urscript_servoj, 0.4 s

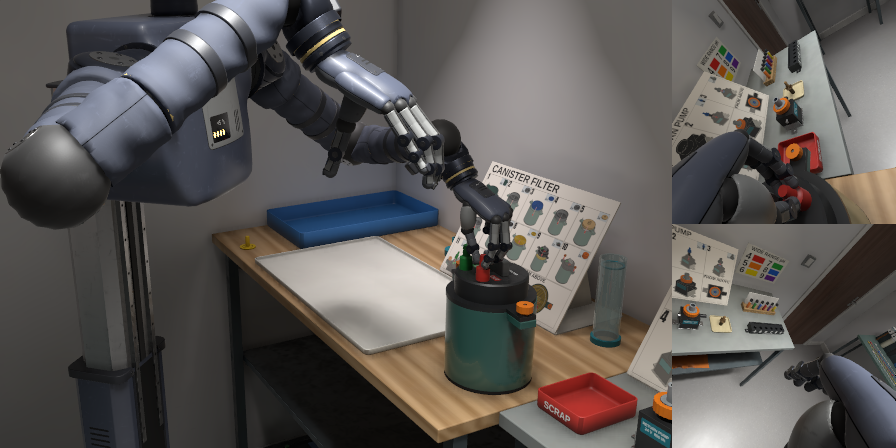R joints 75 68 -43 129 -105 99 -128, 447 -278 1362, 0 0 -100, 100 0 0, 96, tips 15 -12 123, 21 106 124, 4 106 125, -13 107 122, -28 104 102. L joints 28 48 -38 116 42 -67 24, 507 195 1095, 1 -3 -100, -92 40 -2, 6, tips 15 -36 124, 24 -57 125, 6 -56 124, -10 -42 56, -22 -42 51. Torso joints 921. Base. Camera 667 -1116 1578, -29 91 -31, 95 31 -1
servoj([1.3097, 1.1782, -0.7453, 2.2507, -1.8371, 1.7288, -2.2264]) # right
rq_move(0) # right
set_thumb([0.015, -0.012, 0.123]) # right
set_index([0.021, 0.106, 0.124]) # right
set_middle([0.004, 0.106, 0.125]) # right
set_ring([-0.013, 0.107, 0.122]) # right
set_little([-0.028, 0.104, 0.102]) # right
servoj([0.4886, 0.8417, -0.6636, 2.0302, 0.7389, -1.1759, 0.4156]) # left
rq_move(240) # left
set_thumb([0.015, -0.036, 0.124]) # left
set_index([0.024, -0.057, 0.125]) # left
set_middle([0.006, -0.056, 0.124]) # left
set_ring([-0.010, -0.042, 0.056]) # left
set_little([-0.022, -0.042, 0.051]) # left
set_torso([0.921])
set_base([0.000, 0.000, 0.0000])

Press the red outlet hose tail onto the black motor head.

servoj([1.3103, 1.1762, -0.7461, 2.2490, -1.8381, 1.7298, -2.2268]) # right
servoj([0.4817, 0.8409, -0.6665, 2.0253, 0.7340, -1.1689, 0.4142]) # left
rq_move(255) # left
set_thumb([0.017, -0.054, 0.117]) # left
set_index([0.021, -0.046, 0.121]) # left
set_middle([0.006, -0.049, 0.121]) # left
set_little([-0.021, -0.042, 0.051]) # left
set_base([0.000, 0.000, 0.0001])
